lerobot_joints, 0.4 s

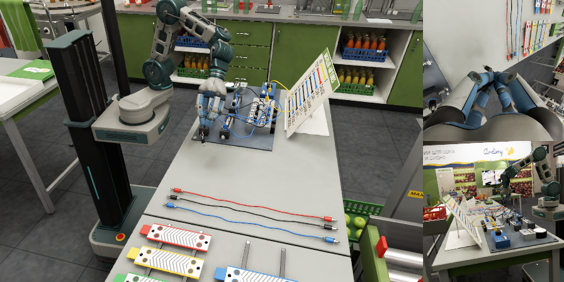R joints -65 77 12 114 54 38 95, 396 -135 1006, -12 -63 -77, -82 -38 44, 1, tips 0 -10 160, 11 0 161, 0 10 161, -10 0 161. Torso joints 568. Base. Camera 572 -1043 1584, -14 80 -59, 99 17 -1
{"j1.pos": -65.2, "j2.pos": 76.8, "j3.pos": 11.9, "j4.pos": 114.1, "j5.pos": 54.5, "j6.pos": 38.3, "j7.pos": 95.2, "grip.pos": 1, "thumb_x.pos": 0.0, "thumb_y.pos": -9.9, "thumb_z.pos": 160.2, "index_x.pos": 10.6, "index_y.pos": 0.0, "index_z.pos": 160.7, "middle_x.pos": 0.0, "middle_y.pos": 10.2, "middle_z.pos": 160.7, "ring_x.pos": -9.8, "ring_y.pos": 0.0, "ring_z.pos": 160.6, "t1.pos": 567.8, "forward.pos": 0.0, "left.pos": 0.0, "turn_left.pos": 0.0}

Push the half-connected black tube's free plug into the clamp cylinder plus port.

{"j1.pos": -64.3, "j2.pos": 77.1, "j3.pos": 15.2, "j4.pos": 115.3, "j5.pos": 51.8, "j6.pos": 35.1, "j7.pos": 97.8, "grip.pos": 0, "thumb_x.pos": 0.0, "thumb_y.pos": 6.7, "thumb_z.pos": 151.4, "index_x.pos": -12.4, "index_y.pos": 0.0, "index_z.pos": 147.7, "middle_x.pos": 0.0, "middle_y.pos": -13.0, "middle_z.pos": 147.5, "ring_x.pos": 12.9, "ring_y.pos": 0.0, "ring_z.pos": 147.6, "t1.pos": 567.9, "forward.pos": 0.0, "left.pos": 0.0, "turn_left.pos": 0.0}
